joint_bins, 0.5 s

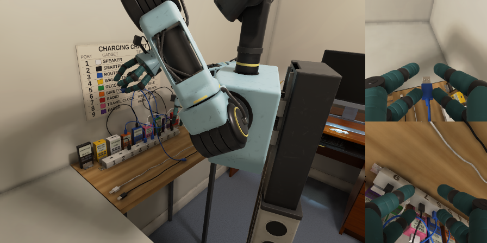R joints 86 90 -94 139 80 -77 -59, 352 -289 127, 15 6 -99, -32 95 1, 27, tips 19 -22 131, 19 22 131, -19 22 131, -19 -22 131. L joints 148 3 -108 107 106 -104 -127, 403 63 385, 55 58 -60, 79 -59 16, 17, tips 19 17 131, 19 -16 131, -19 -12 130, -19 16 131. Torso joints 691. Base. Camera 10 636 579, 29 -86 -42, -94 -34 5

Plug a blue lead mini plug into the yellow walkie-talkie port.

104 68 117 138 61 151 180 63 128 128 128 128 128 128 128 128 128 128 128 128 129 116 137 63 118 120 75 38 128 128 128 128 128 128 128 128 128 128 128 128 128 128 128 128
